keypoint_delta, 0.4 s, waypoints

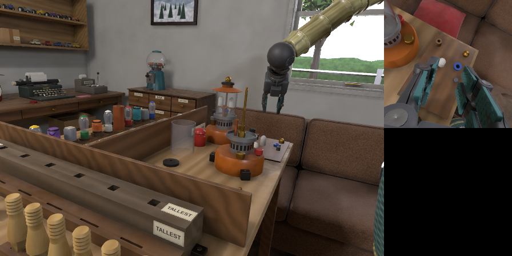R 324 164 986, 16 80 57, 96 0 -27, 39. Camera 358, 1 27 96, 100 -5 0

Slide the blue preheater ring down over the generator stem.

R570623575500499500500499500
